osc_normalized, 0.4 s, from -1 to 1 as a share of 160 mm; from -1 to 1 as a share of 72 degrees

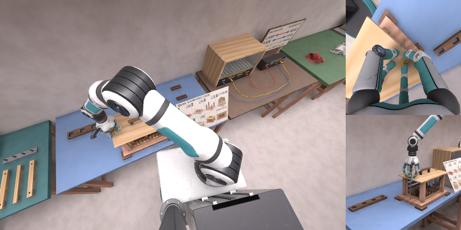R 409 481 226, 0 0 -100, 100 5 0, 39, tips 0 -28 146, 14 -9 148, 22 30 146, -8 16 147, -27 -9 146. Base. Camera 6 175 1004, 49 -10 -87, -19 -98 0

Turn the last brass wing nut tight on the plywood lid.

[0.000, 0.024, 0.001, -0.001, 0.007, -0.614, 0.70, 0.000, 0.000, 0.000, 0.000, 0.000, 0.000, 0.000, 0.000, 0.000, 0.000, 0.000, 0.000, 0.000, 0.000, 0.000, 0.000, 0.000, 0.000]
